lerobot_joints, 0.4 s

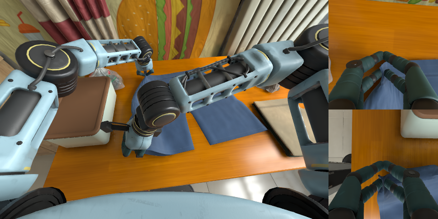R joints 104 15 -96 126 93 -56 104, 253 107 125, -6 43 -90, 99 13 0, 0, tips 19 -5 131, 19 5 132, -19 7 129, -19 -7 129. L joints 99 7 -124 52 -89 54 -27, 702 111 58, 49 10 -86, 20 -98 0, 0, tips 19 5 131, 19 -5 132, -19 -8 130, -19 9 129. Torso joints 569. Base. Head 0 55. Camera 126 0 508, 57 0 -82, 0 -100 0
{"right_j1.pos": 103.9, "right_j2.pos": 15.3, "right_j3.pos": -95.7, "right_j4.pos": 126.0, "right_j5.pos": 93.4, "right_j6.pos": -55.6, "right_j7.pos": 104.0, "right_grip.pos": 0, "right_thumb_x.pos": 18.6, "right_thumb_y.pos": -4.6, "right_thumb_z.pos": 131.0, "right_index_x.pos": 18.6, "right_index_y.pos": 4.6, "right_index_z.pos": 132.4, "right_middle_x.pos": -18.6, "right_middle_y.pos": 7.2, "right_middle_z.pos": 129.2, "right_ring_x.pos": -18.6, "right_ring_y.pos": -6.8, "right_ring_z.pos": 129.4, "left_j1.pos": 99.4, "left_j2.pos": 6.8, "left_j3.pos": -124.3, "left_j4.pos": 52.1, "left_j5.pos": -89.4, "left_j6.pos": 53.6, "left_j7.pos": -27.3, "left_grip.pos": 0, "left_thumb_x.pos": 18.6, "left_thumb_y.pos": 4.6, "left_thumb_z.pos": 131.1, "left_index_x.pos": 18.6, "left_index_y.pos": -4.8, "left_index_z.pos": 131.9, "left_middle_x.pos": -18.6, "left_middle_y.pos": -7.9, "left_middle_z.pos": 130.2, "left_ring_x.pos": -18.6, "left_ring_y.pos": 8.6, "left_ring_z.pos": 129.4, "t1.pos": 568.7, "forward.pos": 0.0, "left.pos": 0.0, "turn_left.pos": 0.0, "pan.pos": 0.1, "tilt.pos": 55.1}

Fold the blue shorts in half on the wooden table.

{"right_j1.pos": 106.1, "right_j2.pos": 25.5, "right_j3.pos": -90.5, "right_j4.pos": 130.2, "right_j5.pos": 102.5, "right_j6.pos": -59.1, "right_j7.pos": 96.5, "right_grip.pos": 0, "right_thumb_x.pos": 18.6, "right_thumb_y.pos": 19.0, "right_thumb_z.pos": 116.2, "right_index_x.pos": 18.6, "right_index_y.pos": -31.5, "right_index_z.pos": 105.7, "right_middle_x.pos": -18.6, "right_middle_y.pos": -21.5, "right_middle_z.pos": 110.3, "right_ring_x.pos": -18.6, "right_ring_y.pos": 21.8, "right_ring_z.pos": 109.6, "left_j1.pos": 100.6, "left_j2.pos": 6.4, "left_j3.pos": -123.5, "left_j4.pos": 52.0, "left_j5.pos": -88.6, "left_j6.pos": 55.0, "left_j7.pos": -27.9, "left_grip.pos": 0, "left_thumb_x.pos": 18.6, "left_thumb_y.pos": -18.8, "left_thumb_z.pos": 116.5, "left_index_x.pos": 18.6, "left_index_y.pos": 30.7, "left_index_z.pos": 106.1, "left_middle_x.pos": -18.6, "left_middle_y.pos": 23.2, "left_middle_z.pos": 109.1, "left_ring_x.pos": -18.6, "left_ring_y.pos": -21.1, "left_ring_z.pos": 110.5, "t1.pos": 569.2, "forward.pos": -0.2, "left.pos": -0.2, "turn_left.pos": 0.0, "pan.pos": -0.1, "tilt.pos": 55.0}
